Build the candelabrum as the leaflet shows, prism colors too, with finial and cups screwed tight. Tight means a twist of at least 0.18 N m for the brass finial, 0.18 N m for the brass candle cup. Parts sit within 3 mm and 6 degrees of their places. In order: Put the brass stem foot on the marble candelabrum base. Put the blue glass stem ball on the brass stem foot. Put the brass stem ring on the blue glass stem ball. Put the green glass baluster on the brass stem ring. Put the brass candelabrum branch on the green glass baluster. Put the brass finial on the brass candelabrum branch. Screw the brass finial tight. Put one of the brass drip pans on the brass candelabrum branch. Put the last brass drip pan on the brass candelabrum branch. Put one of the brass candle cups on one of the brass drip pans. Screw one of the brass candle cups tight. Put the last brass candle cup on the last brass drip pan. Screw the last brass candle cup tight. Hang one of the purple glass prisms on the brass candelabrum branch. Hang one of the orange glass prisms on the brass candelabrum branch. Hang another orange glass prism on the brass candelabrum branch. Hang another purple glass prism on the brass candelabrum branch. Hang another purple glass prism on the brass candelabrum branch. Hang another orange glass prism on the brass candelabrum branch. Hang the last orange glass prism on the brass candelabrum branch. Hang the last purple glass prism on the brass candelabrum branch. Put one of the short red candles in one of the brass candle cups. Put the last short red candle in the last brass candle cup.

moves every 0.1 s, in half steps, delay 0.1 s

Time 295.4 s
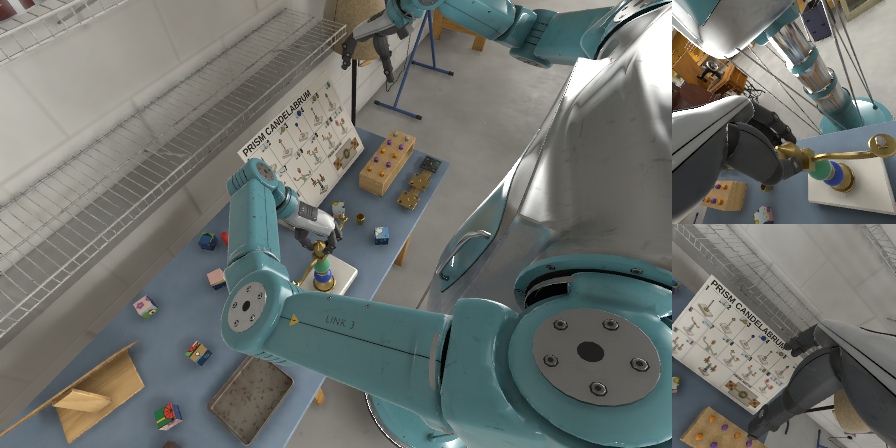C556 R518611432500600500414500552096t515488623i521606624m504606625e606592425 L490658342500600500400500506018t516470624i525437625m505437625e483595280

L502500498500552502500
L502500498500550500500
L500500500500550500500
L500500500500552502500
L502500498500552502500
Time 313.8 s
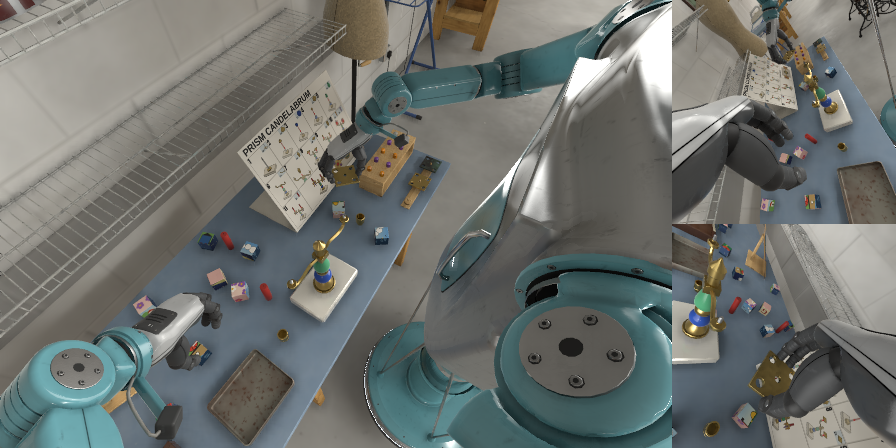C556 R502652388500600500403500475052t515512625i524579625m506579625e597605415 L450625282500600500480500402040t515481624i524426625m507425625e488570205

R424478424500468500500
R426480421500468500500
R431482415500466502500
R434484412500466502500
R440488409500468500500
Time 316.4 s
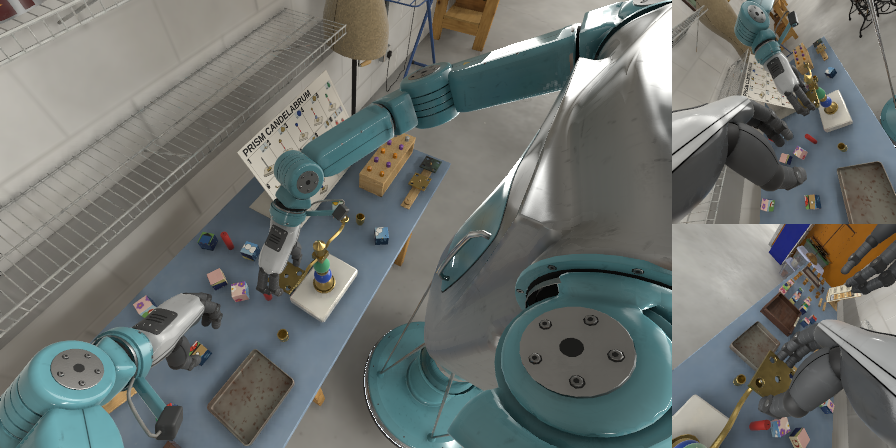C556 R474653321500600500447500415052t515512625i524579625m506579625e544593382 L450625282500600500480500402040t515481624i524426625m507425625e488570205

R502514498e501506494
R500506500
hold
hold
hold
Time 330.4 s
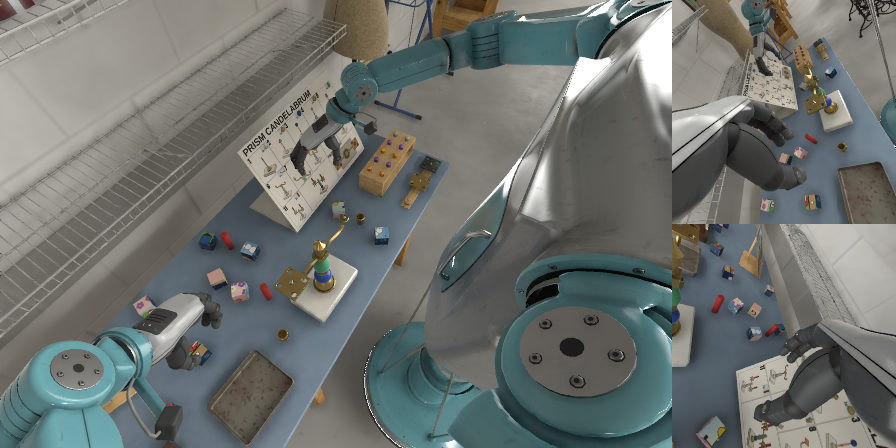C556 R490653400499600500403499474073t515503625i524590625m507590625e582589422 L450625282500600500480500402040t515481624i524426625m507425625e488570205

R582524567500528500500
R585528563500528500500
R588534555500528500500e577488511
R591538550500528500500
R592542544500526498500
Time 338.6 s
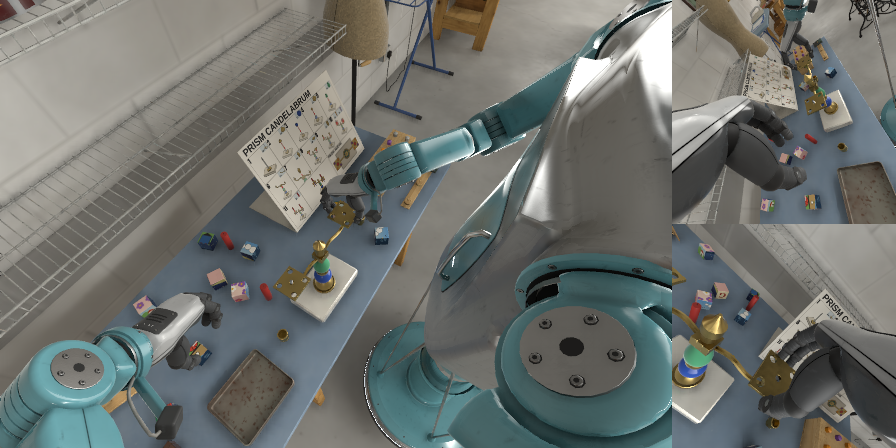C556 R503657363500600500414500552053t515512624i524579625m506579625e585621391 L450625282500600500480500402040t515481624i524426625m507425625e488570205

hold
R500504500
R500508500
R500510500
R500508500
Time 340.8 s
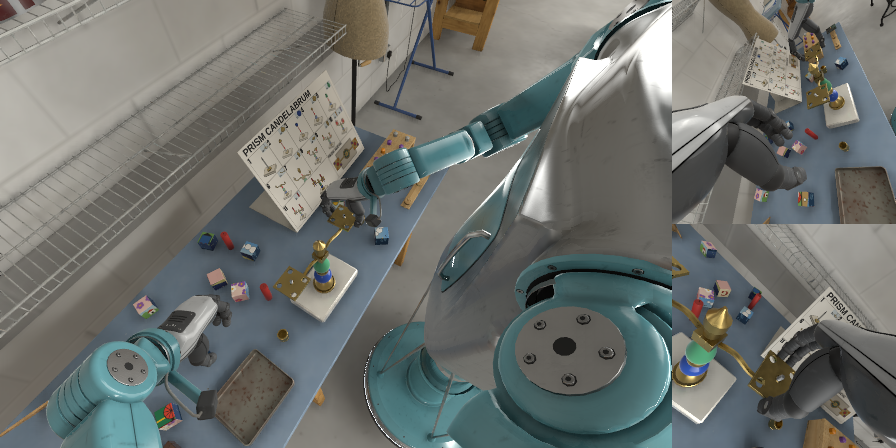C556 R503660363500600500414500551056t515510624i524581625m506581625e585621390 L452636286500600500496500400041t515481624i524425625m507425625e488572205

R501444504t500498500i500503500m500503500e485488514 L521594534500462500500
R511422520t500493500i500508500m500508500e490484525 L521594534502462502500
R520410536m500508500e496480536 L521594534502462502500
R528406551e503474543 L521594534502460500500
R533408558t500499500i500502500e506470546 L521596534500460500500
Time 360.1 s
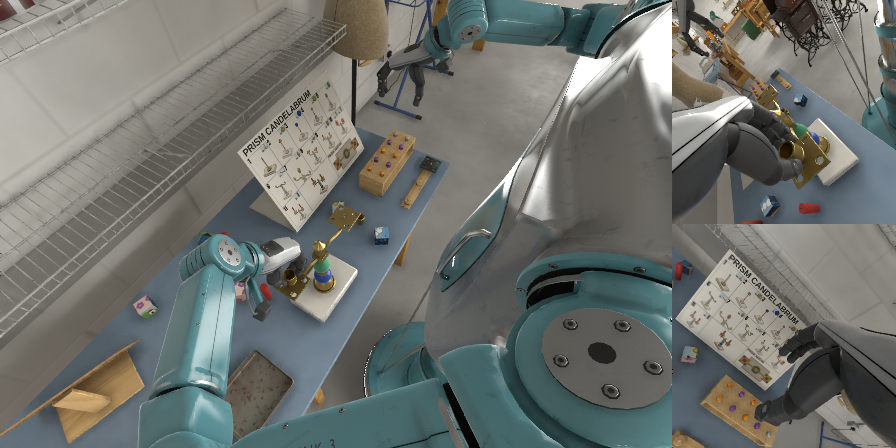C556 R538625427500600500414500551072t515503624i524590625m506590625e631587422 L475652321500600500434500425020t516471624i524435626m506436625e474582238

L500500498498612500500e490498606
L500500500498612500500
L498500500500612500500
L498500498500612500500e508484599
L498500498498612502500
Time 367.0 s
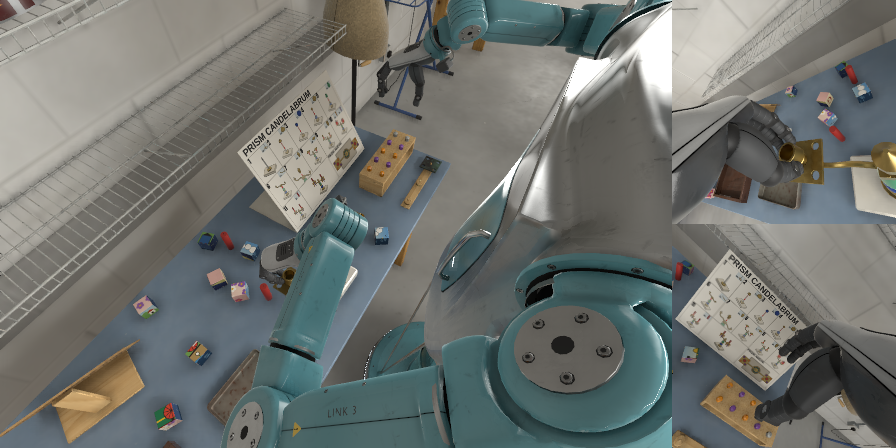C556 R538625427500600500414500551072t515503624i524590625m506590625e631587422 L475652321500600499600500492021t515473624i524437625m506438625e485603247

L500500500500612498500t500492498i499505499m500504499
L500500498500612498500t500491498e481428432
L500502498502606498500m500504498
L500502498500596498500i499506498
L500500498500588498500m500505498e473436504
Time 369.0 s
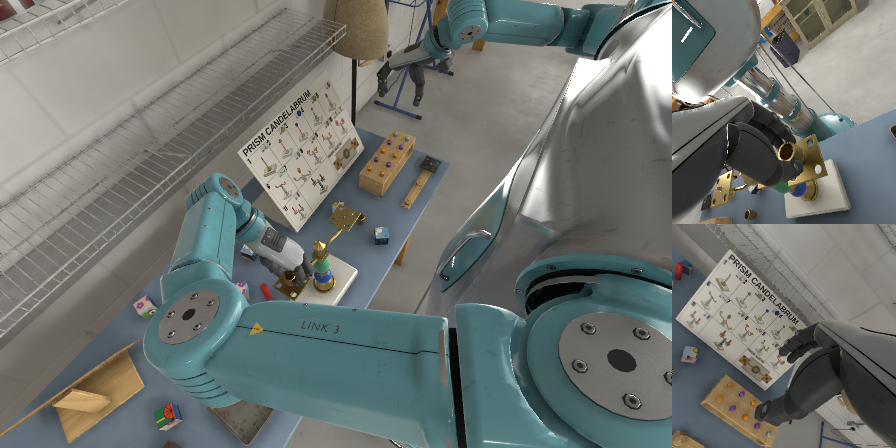C556 R538625427500600500414500551072t515503624i524590625m506590625e631587422 L476652321501600500407500537020t515472624i524437625m506437625e472579271

L498500500500612502500
L498500500500612500500
L498500500500610500500e504478525
L500500500500578500500
L500500500500536500500
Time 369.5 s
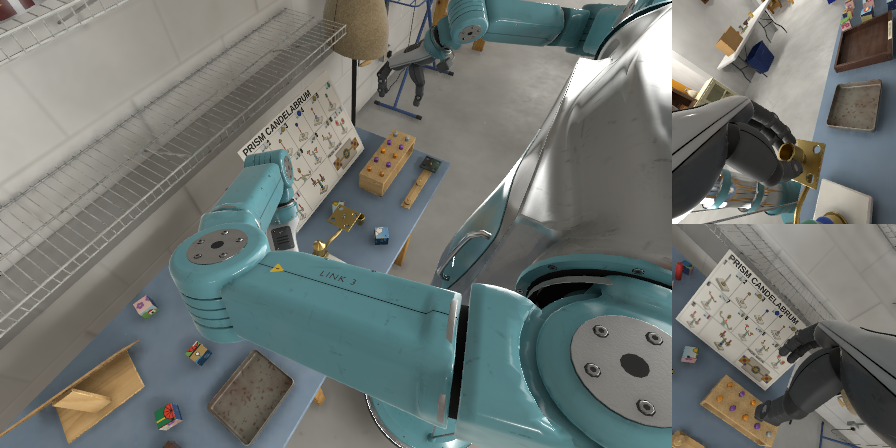C556 R538625427500600500414500551072t515503624i524590625m506590625e631587422 L476652321500600500482500598020t515472624i524437625m506437625e475574284

hold
hold
L500500500500492500500t500494499i500503499m500503499
L500500500500480500500t500499500i500501500m500501500
L500500502500446500500t500501500i500499500m500499500
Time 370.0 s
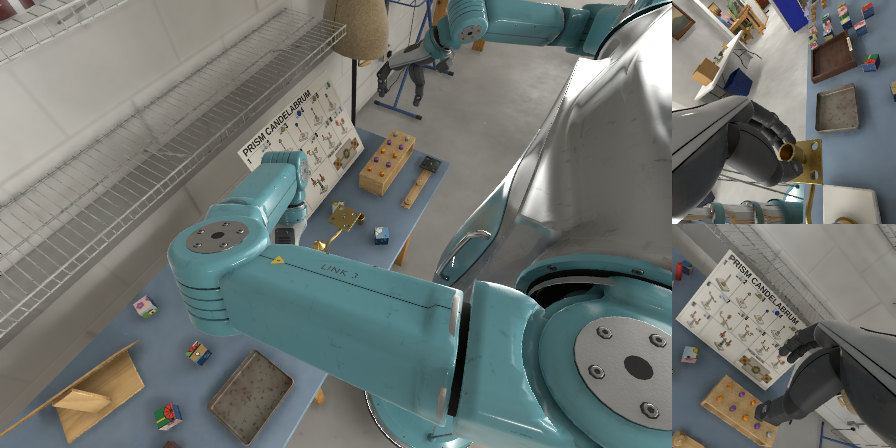C556 R538625427500600500414500551072t515503624i524590625m506590625e631587422 L476652321500600500497500600020t515473624i524437625m506438625e475573284

L500500502500412500500t501501500i500498500m500499500
L500502500500394500500t501502500i500498500m500498500e494516475
L500502500500390500500t501503500i500497500
L500500500500388500500t500505500i500493500m500493499
L500500498500388500500t500503500m500492499e483510430
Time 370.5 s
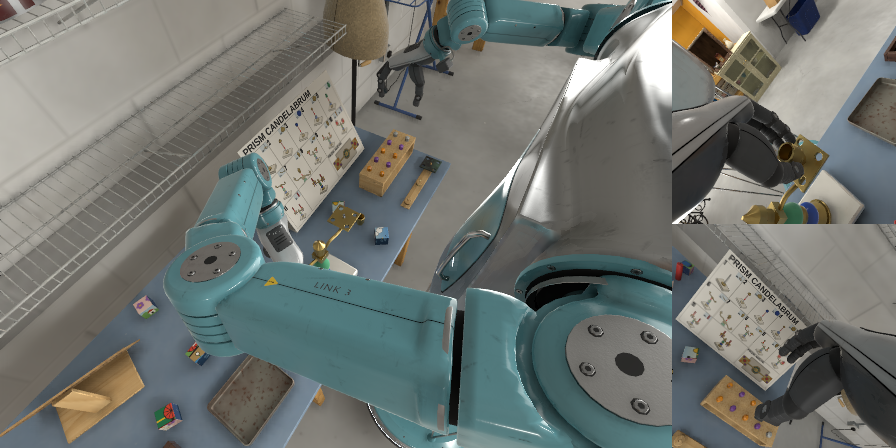C556 R538625427500600500414500551072t515503624i524590625m506590625e631587422 L476652321499600500429500571026t515475624i524435625m507434626e474577279

L498500498500390500500m500494500
L500500500502390500500m500498500
L500500500502390500500e489500399
L500500500502390498500m500501500
L500500498502390498500
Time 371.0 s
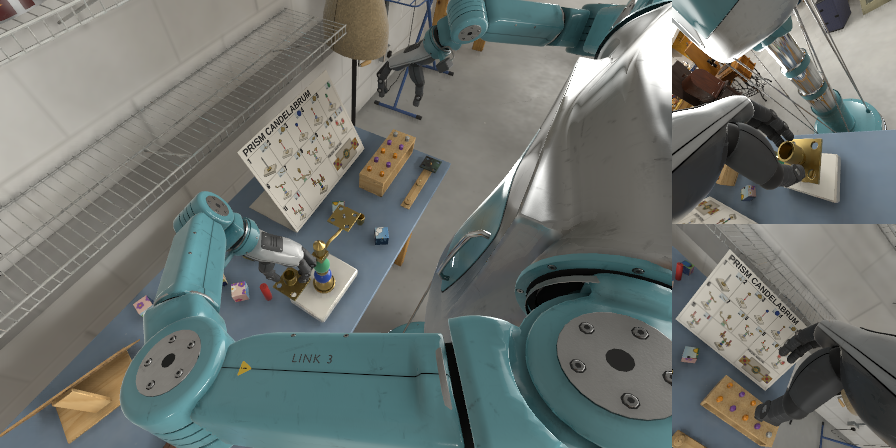C556 R538625427500600500414500551072t515503624i524590625m506590625e632587422 L476652321499600499403499478035t515478624i524429625m507428625e471578257

L502500498502392500500
L502500498502406500500e506478428
L502498500502420500500
L502498500502428500500
L504500501502432500500e508496467
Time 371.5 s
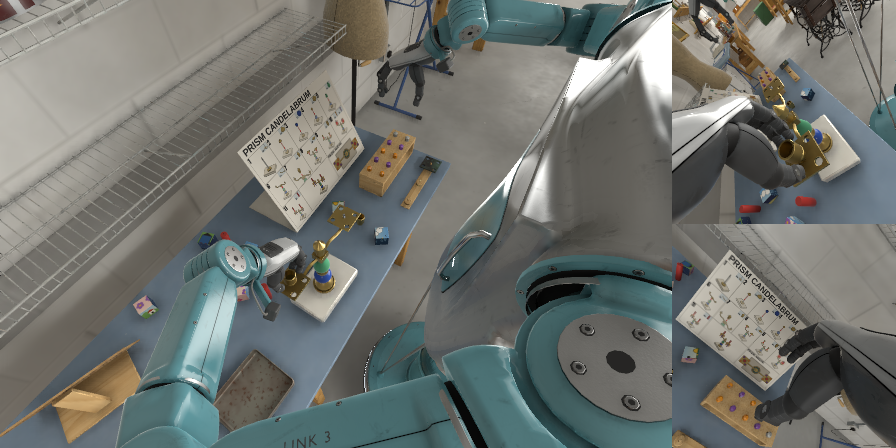C556 R538625427500600500414500551072t515503624i524590625m506590625e632587422 L475652321499600499457499410035t515478624i524429625m507428625e472574237

L504500499500434498500
L502500500500434498500
L502500500500430500500
L500500500500418502500
L498500502502408502500
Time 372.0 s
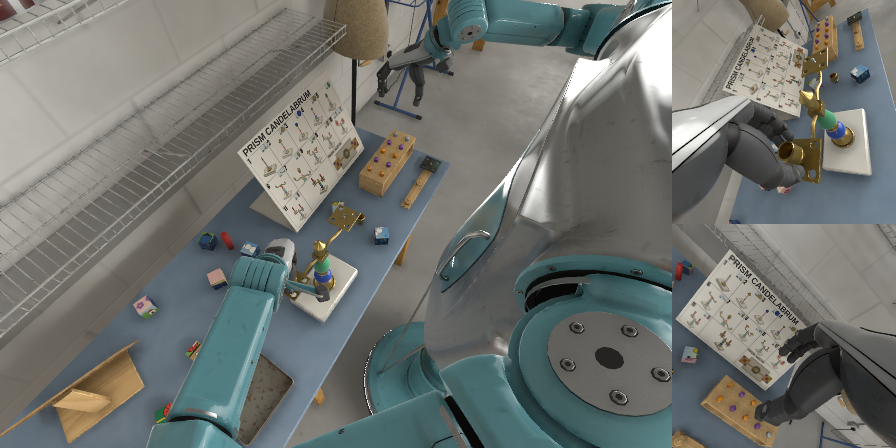C556 R538625427500600500414500551072t515503624i524590625m506590625e631587422 L476652321501600499516499401035t515478624i524429625m507428625e475578229

L497498504502398502500
L498500502502390502500
L498500502500388502500e518566572
L500500500500388500500
L500500500498388502500
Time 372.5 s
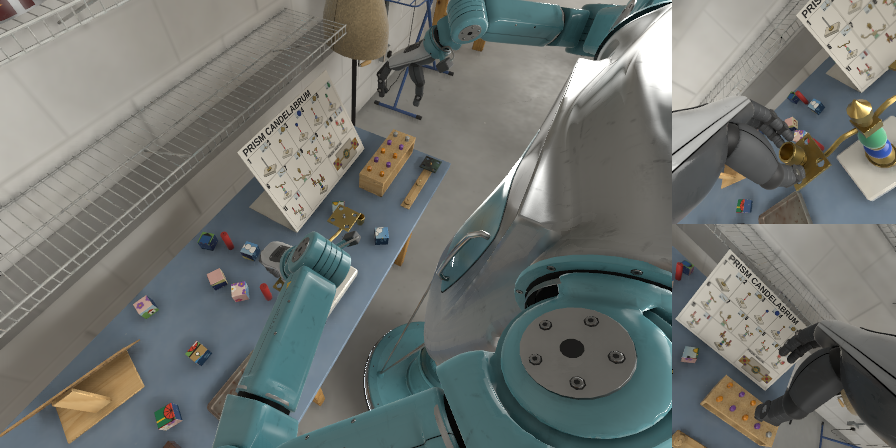C556 R538625427500600500414500551072t515503624i524590625m506590625e631587422 L475652321500600500588500453035t515478624i524429625m507428625e481595237

L502502498498398502500e529552592
L504502501498438502500
L502502500498478500500
hold
L500500498498500500500
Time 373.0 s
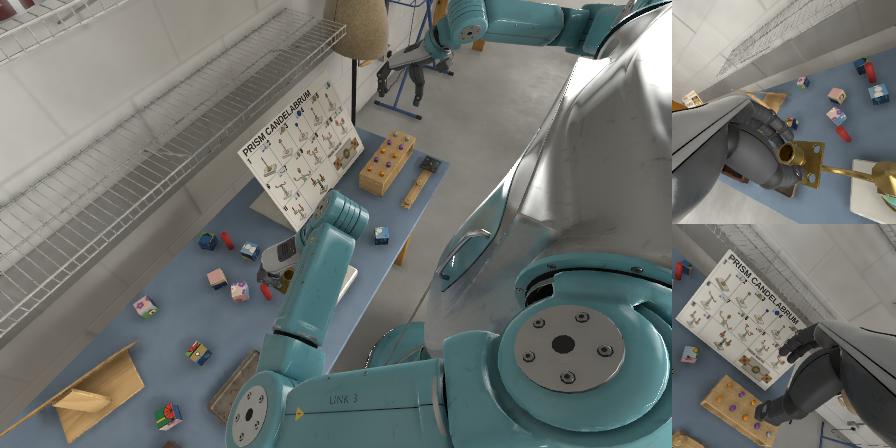C556 R538625428500600500414500551072t515503624i524590625m506590625e631587422 L475652321500600501598500519035t515478624i524429625m507428625e486605254

L502500500
Lt500499500
Lt500495500i500505500m500505500
hold
Lt500495500m500505500
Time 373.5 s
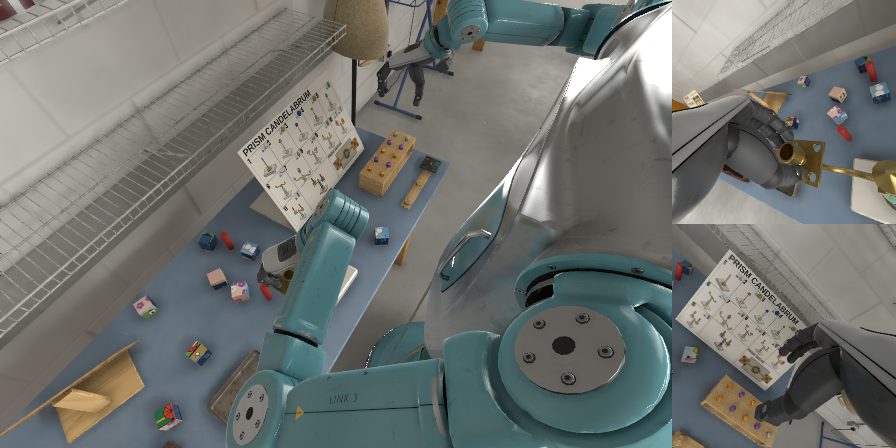C556 R538625427500600500414500551072t515503624i524590625m506590625e631587422 L476652321500600500598500519033t515477624i524429625m507429625e486605254

Lt500496500i500505500m500505500
Lt501500500i500505500m500505500
Lt500501500i500505500m500505500
Lt500499500i499500500m500501500
Lt500493498i499501499m500501499
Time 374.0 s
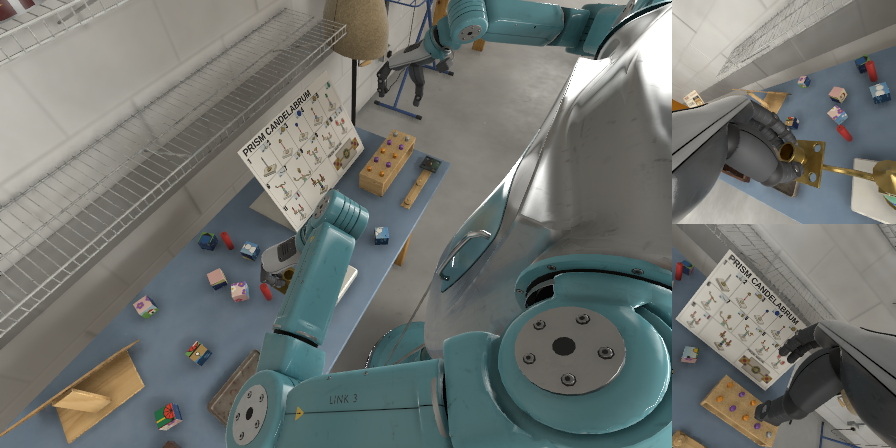C556 R538625427500600500414500551072t515503624i524590625m506590625e631587422 L476652321500600500598500519022t515474625i524437626m507437626e486605254

Lt501489498i499502499m500502499
Lt501487497i499504499m500504498
L498500500500528500500t501489498i499505499
L498500502500572500500m499505498
L498500500500602500500
L498500500500612500500e471434408
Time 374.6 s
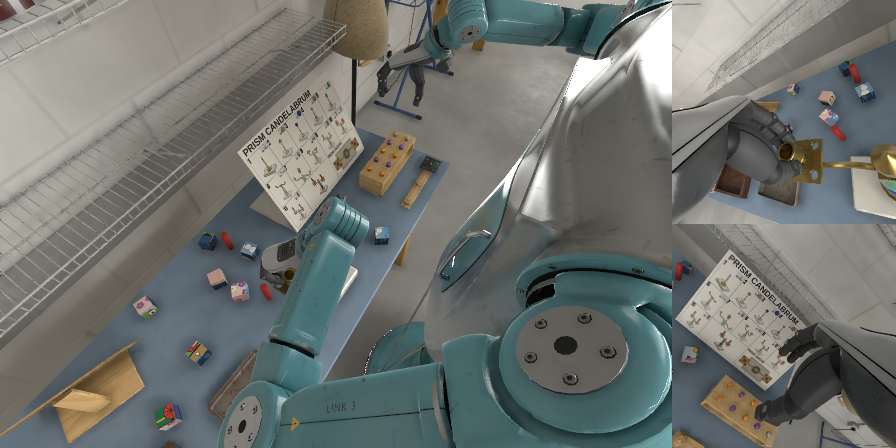C556 R538625427500600500414500551072t515503624i524590625m506590625e631587422 L476652321500600500600500496020t515472624i523436625m506437625e484603249

L498500500500614498500t501489497
L500500500500614498500
L500500500500608498500e482432452
L500500500502600498500
L500500500502592498500e473434502
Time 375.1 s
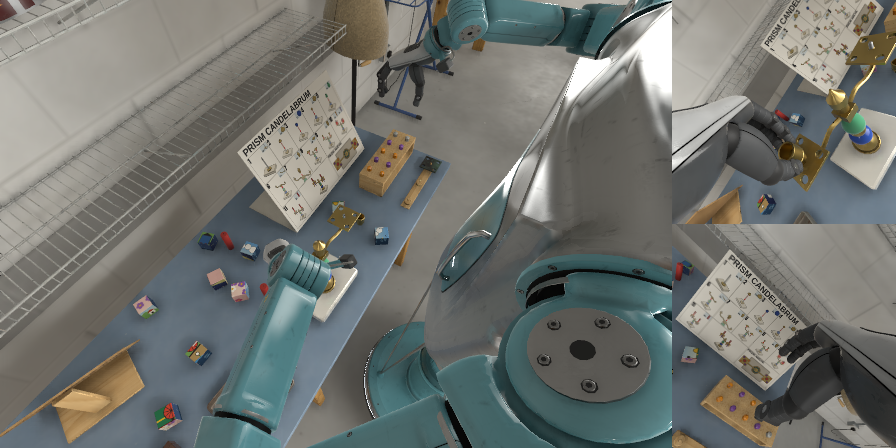C556 R538625427500600500414500551072t515503624i524590625m506590625e631587422 L476652321500600499551499414020t515471624i523436625m506437625e478586230

L500500500502578498500t499490498
L500500500500566498500e473442530
L500500500500562500500
L498500500500562500500
L498500500500566500500e501524520
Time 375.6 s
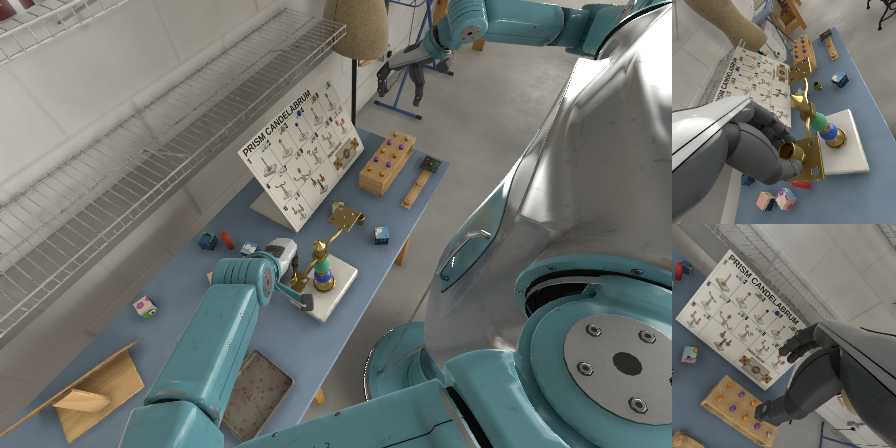C556 R538625427500600500414500551072t515503624i524590625m506590625e631587422 L476652321500600500484500401020t515471625i523436625m506437625e472571234

L500500500500570500500
L500500500500578500500
L500500500500594500500
L500500500500606500500
L500500500498612500500
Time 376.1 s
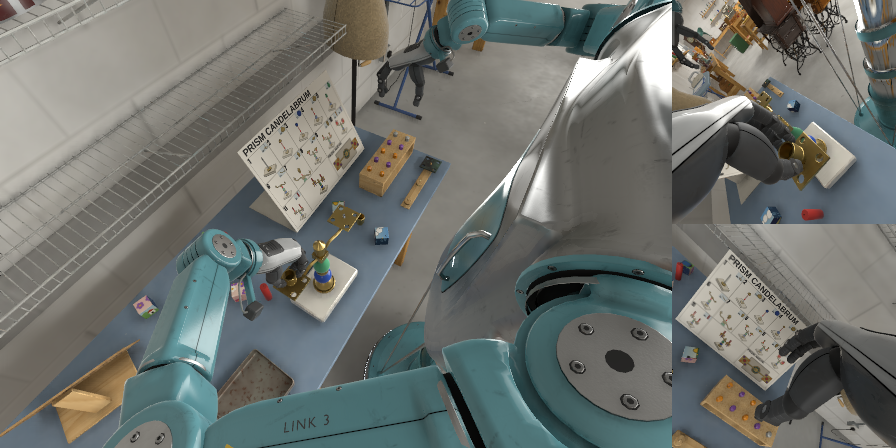C556 R538625427500600500414500551072t515503624i524590625m506590625e631587422 L476652321499600500425500434020t515471625i523436626m506436625e471577244

L502500500498614500500t498491497i500506498e504506606
L502500500498614500500
L500500500498614500500e514492600
L500500500498614502500e515482592
L500500498498614502500
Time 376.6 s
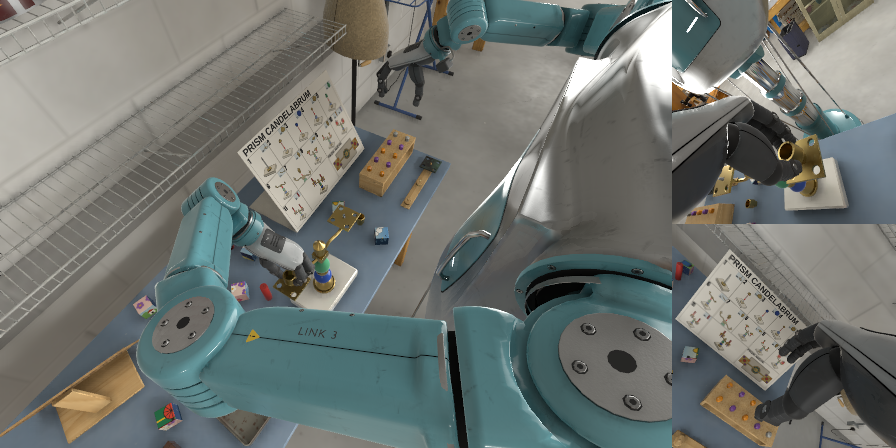C556 R538625427500600500414500551072t515503624i524590625m506590625e631587422 L476652321501600501404500528020t514471624i524436625m506436625e472578270

L500500498498614502500e516482560
L500500498498612502500
L500500500500612502500
L500500500500596500500e503480521
L500498500500554500500
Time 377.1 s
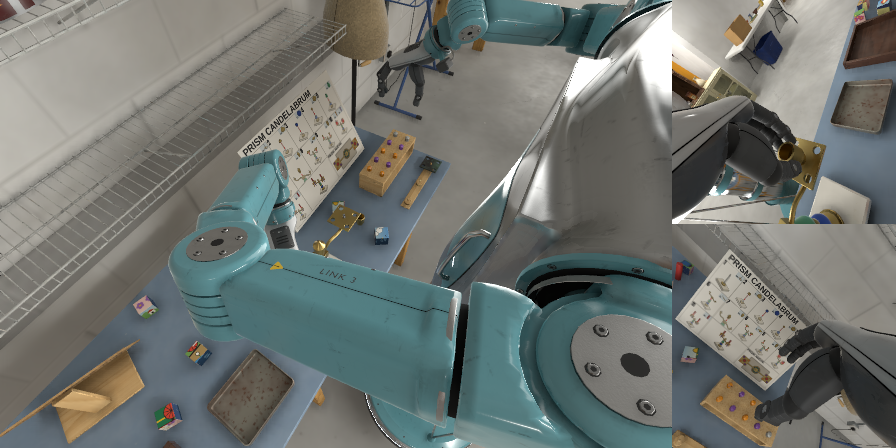C556 R538625428500600500414500551072t515503624i524590625m506590625e631587422 L476652321500600500474500597020t514471624i524437625m506437625e475574284

hold
L500500498500502500500
hold
Lt501491498i499504499m500504499
L500500500500494500500t500496500i500501500m500501500
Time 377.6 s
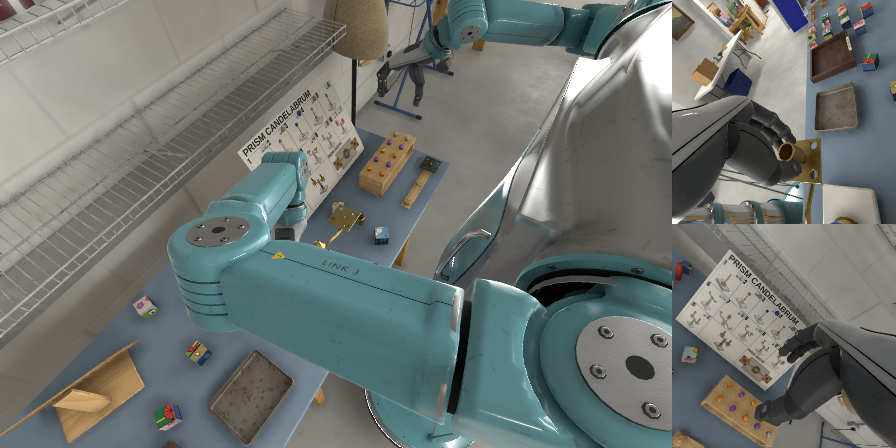C556 R538625427500600500414500551072t515503624i524590625m506590625e631587422 L476652321500600500498500600020t514472624i524437625m506437625e475572285

L500500500500486500500t500501500i500499500m500499500
L500500500500454500500i500499500m500499500
L500500500500418500500t500502500i500498500m500498500
L500500500500396500500t500502500i500497500m500498500e494518477
L500500498500390500500t500504500i500495500m500495500
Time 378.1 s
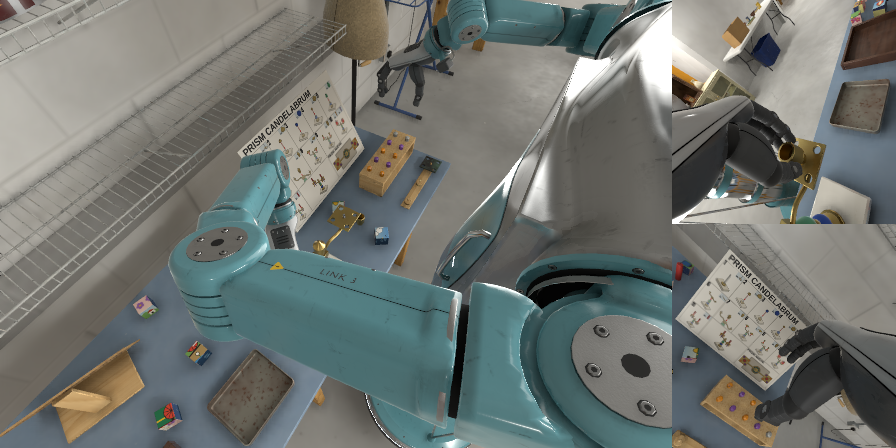C556 R538625427500600500414500551072t515503624i524590625m506590625e631587422 L476652321500600500457500590024t513474624i524435625m506435625e475574283

L500500500500388500500t501504500i500494500m500494500
L498500500500390500500e485510435
L498500500500390500500t502502500
L500500500500390500500
L500500498502390500500m501500500e487498398
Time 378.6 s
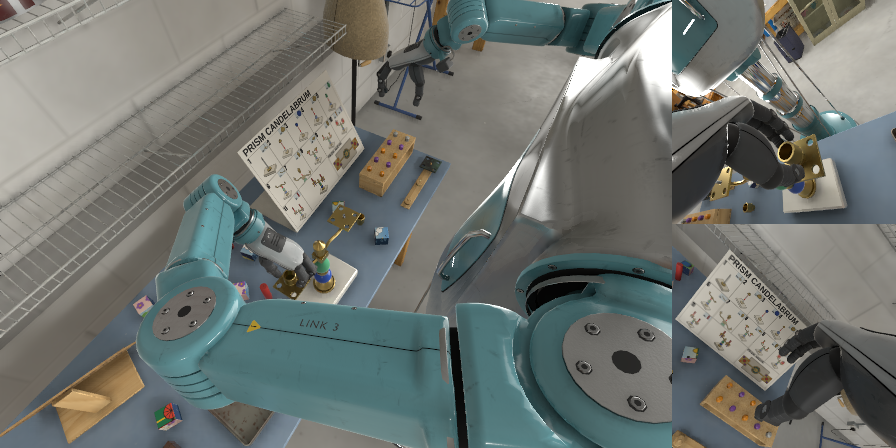C556 R538625427500600500414500551072t515503624i524590625m506590625e632587422 L476652321499600499401499512034t515478624i524429625m506428625e472577269

L500500500502390500500i499500500
L500500500502390500500
L500500500502390500500e507488402
L502500498502404500500
L502498500502420500500e503470448
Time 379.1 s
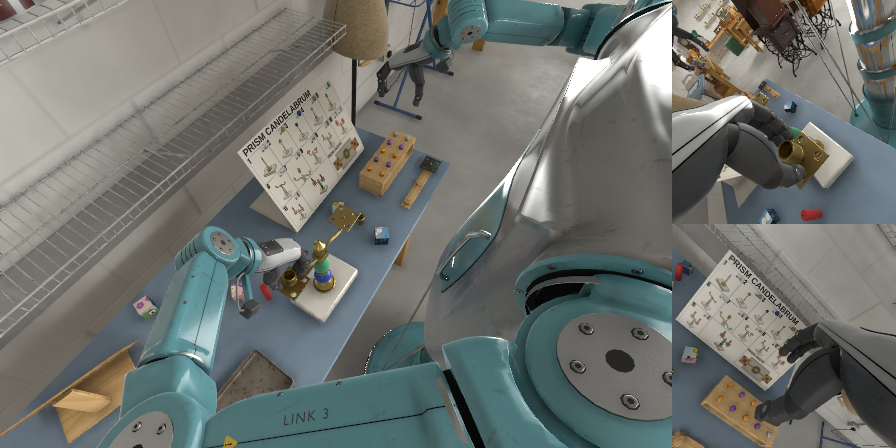C556 R538625427500600500414500551072t515503624i524590625m506590625e632587422 L475653321499600498436498423035t515478624i523428625m507428625e471576243

L502500500502430500500
L500500500502436500500e497466481
L502500500502442498500
L504498501502446498500
L504500501500446500500
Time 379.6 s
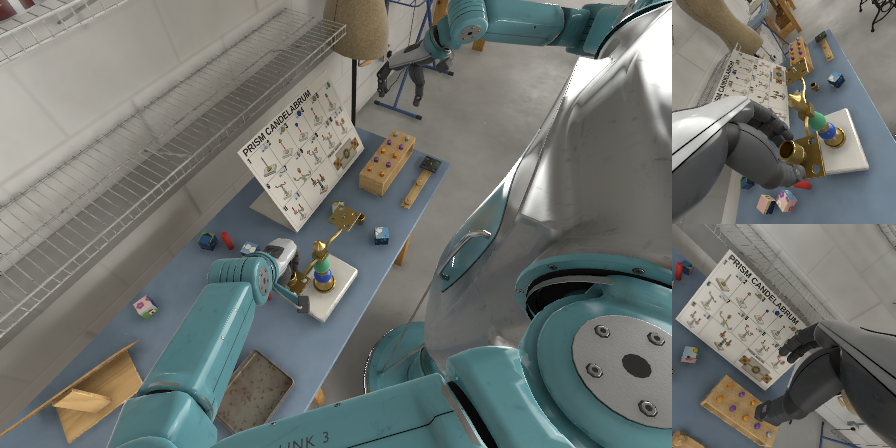C556 R538625427500600500414500551072t515503624i524590625m506590625e631587422 L476652321500600499490499401035t515478624i523428625m507428625e471569235

L500500500500438500500
L498500500500422500500
L498500500500406502500e520560499
L498498502502396502500
L497498504502390502500
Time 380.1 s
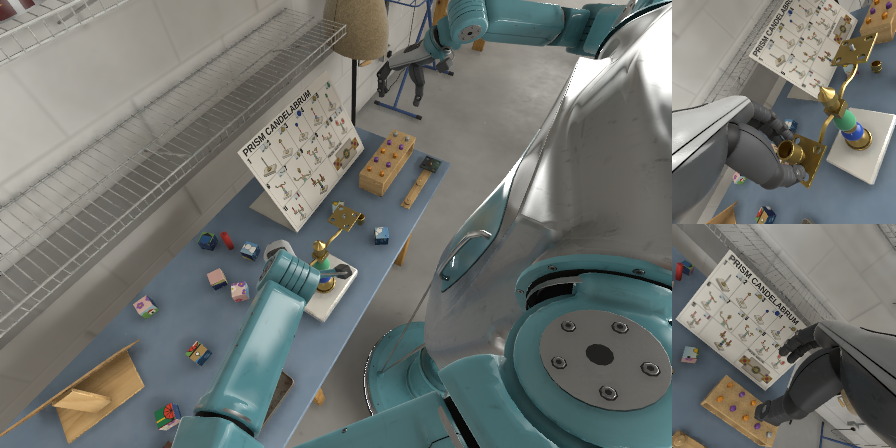C556 R538625427500600500414500551072t515503624i524590625m506590625e631587422 L476652321501600499555499416035t515478624i523428625m507428625e476581231

L498500502500388502500e514568571
L500500500500388502500
L500500500500388502500e522560595
L502502500498398500500
L504502501496438499500
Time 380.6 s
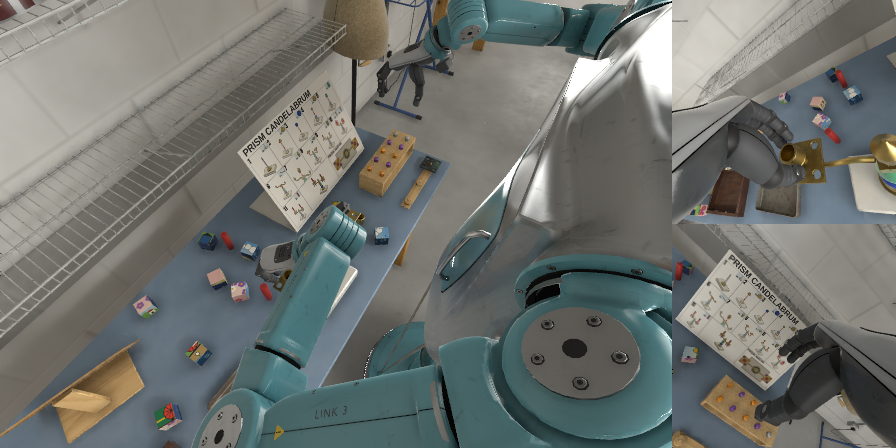C556 R538625427500600500414500551072t515503624i524590625m506590625e631587422 L475652321500600501600500501035t515478624i523428625m507428625e481598248

hold
L502500500498496502500
L500500500
L500500500t500499500m500501500
Lt500495500i500504500m500505500
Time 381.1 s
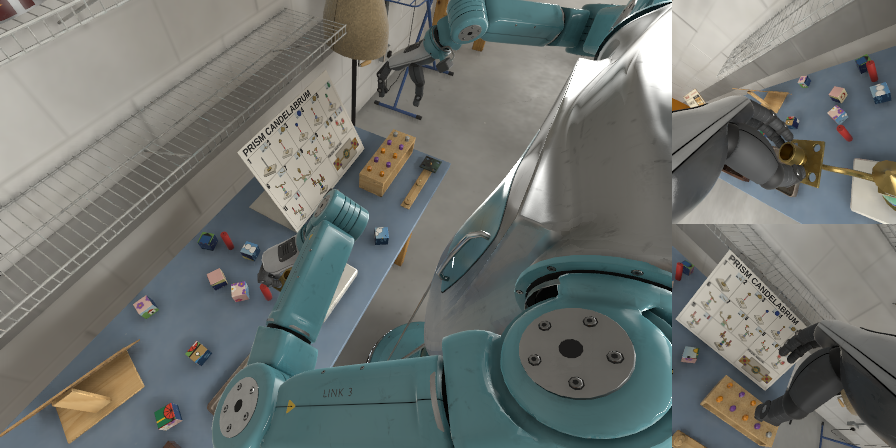C556 R538625427500600500414500551072t515503624i524590625m506590625e631587422 L476652321500600500598500520035t515478624i523428625m507428625e483602255

hold
Lt500495500i500504500m500505500
Lt500496500i500504500m500505500
Lt500501500i500504500m500505500
Lt500501500i500504500m500505500
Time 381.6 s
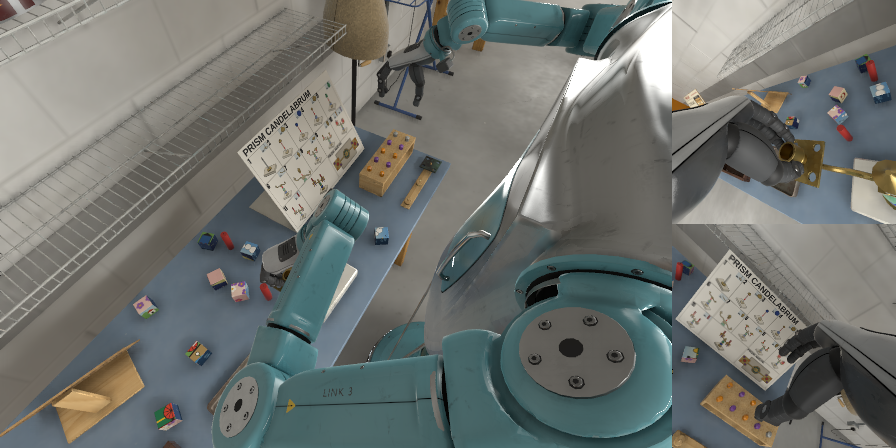C556 R538625427500600500414500551072t515503624i524590625m506590625e631587422 L476652321500600500598500520024t515473625i523434625m507435625e483602255

Li500504500m499500500
Lt500499500i501500500m500501499
Lt500494499i500501500m500503499
L500500500500502500500t501491498i499502499m500505498
L500500500500530500500t500493499m500504499
L500500500500572500500e475462441
L500500500500602498500t500494499i500503499m500504499
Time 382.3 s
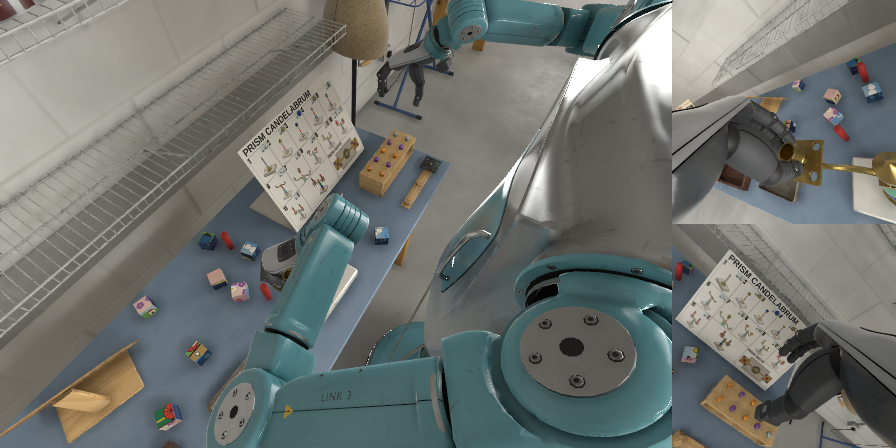C556 R538625428500600500414500551072t515503624i524590625m506590625e631587422 L476652321500600500600501505021t515473624i523436625m507437625e482601253

L500500500500610498500t500492498m500505498
L500500500500612498500t500491498i500504499e482432416
L500500498500614498500t500490497
L502502498500610498500t500490497i499505499m499506498
L502502498500602498500e482434477
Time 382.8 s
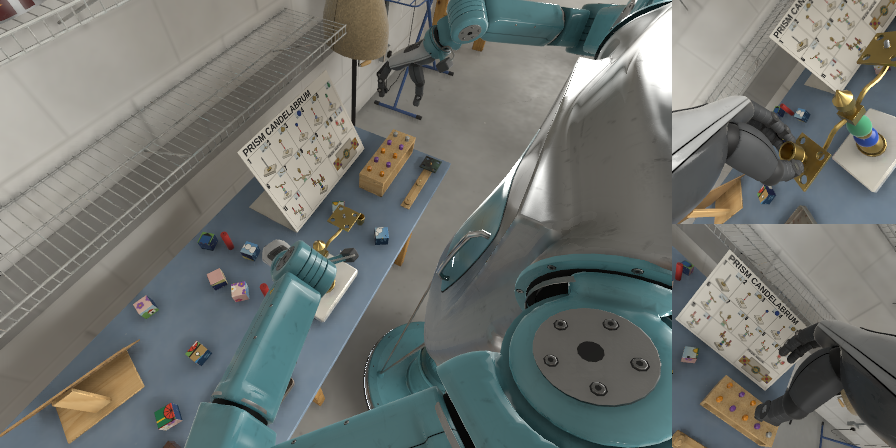C556 R538625427500600500414500551072t515503624i524590625m506590625e632587422 L475652321500600499558499419020t516472624i524436625m507438625e477585233

L502500498502590498500t499491498
L500500498502572498500
L500500498500560498500
L500500498498554498500
L498502498498552500500
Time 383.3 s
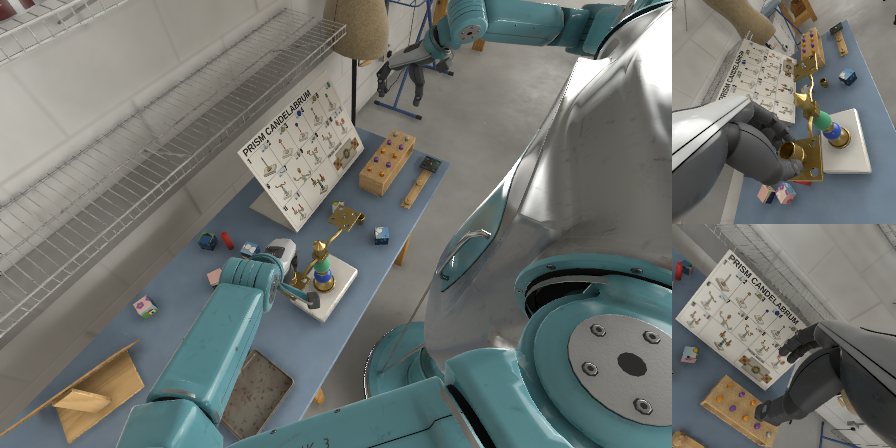C556 R538625427500600500414500551072t515503624i524590625m506590625e631587422 L476652321500600500492500400020t516471624i524436625m506437626e472570233

L498502498498556500500e499516516
L498500498500564500500e507548509
L498500498500568498500e507552519
L498502498498580498500
L498502498498596500500t498492498i499507498
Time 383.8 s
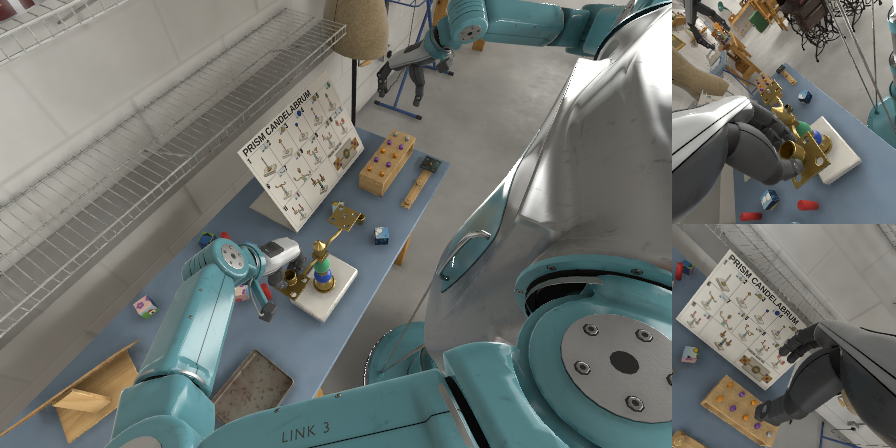C556 R538625427500600500414500551072t515503624i524590625m506590625e631587422 L475652321500600500441500420019t516471624i524435626m506437626e471574239

L500500498500608500500
L498500498498614500500
L498500498498614500500e504500610
L498500498498612502500
L498500498498612502500e514490596
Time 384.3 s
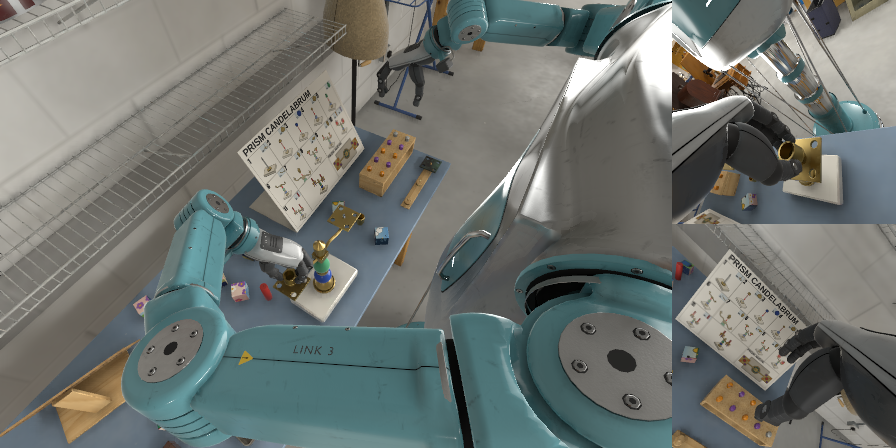C556 R538625427500600500414500551072t515503624i524590625m506590625e631587422 L476652321500600501400500505019t514471624i524436625m506437626e471578262

L498500498498612502500e518484588
L498500500500612500500
L498500500500612500500e515482555
L498500500500612502500
L498500500500612502500
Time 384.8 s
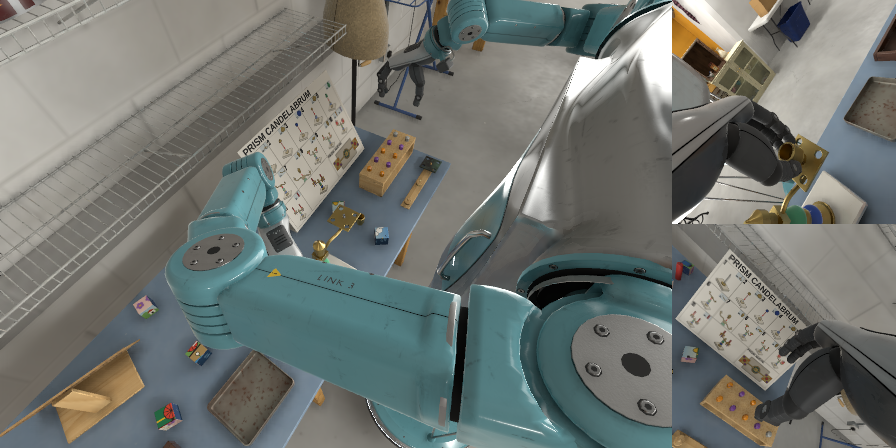C556 R538625427500600500414500551072t515503624i524590625m506590625e631587422 L476652321500600500452500588019t513472624i523437625m506437626e475575282

L498500500500584500500
L498500502500540500500
Lt502491498i500504499
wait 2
L500500500500500500500
hold
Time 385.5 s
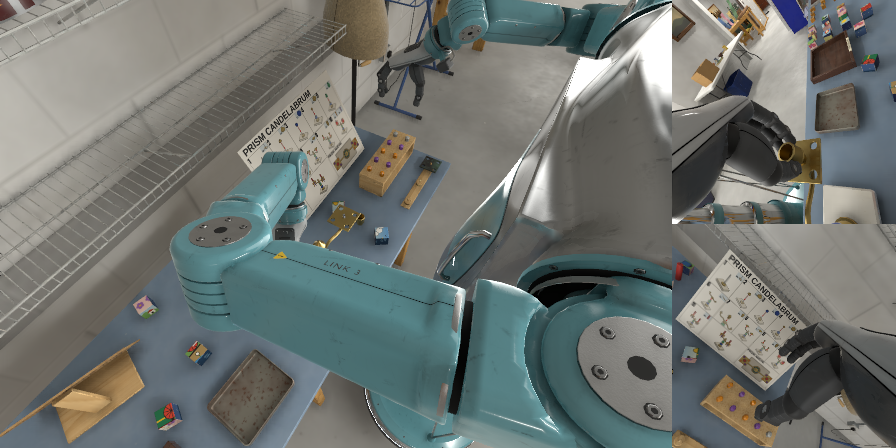C556 R538625427500600500414500551072t515503624i524590625m506590625e631587422 L476652321500600500499500600019t513472624i524437625m506438626e475572285

hold
hold
L500500500500500500500t503490498
hold
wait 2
L498500500502490500500t502491498i499504499
